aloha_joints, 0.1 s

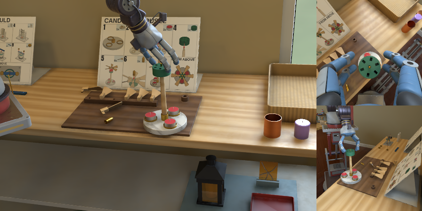R joints -2 34 124 -1 -8 91, 716 19 237, 50 2 -86, 3 -100 0, 67, tips 18 -42 147, 18 42 146, -18 41 146, -18 -41 146. Torso joints 599. Base. Camera 59 -1078 731, 44 77 -45, 85 -52 -7
[-0.032, 0.597, 2.165, -0.013, -0.147, 1.584, 0.53, 0.018, -0.042, 0.147, 0.018, 0.042, 0.146, -0.018, 0.041, 0.146, -0.018, -0.041, 0.146, 0.599, 0.000, 0.000, 0.000]

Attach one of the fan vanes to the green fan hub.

[-0.032, 0.519, 2.214, -0.017, -0.118, 1.587, 0.44, 0.018, -0.035, 0.147, 0.018, 0.035, 0.146, -0.018, 0.034, 0.146, -0.018, -0.034, 0.146, 0.600, 0.000, 0.000, 0.000]
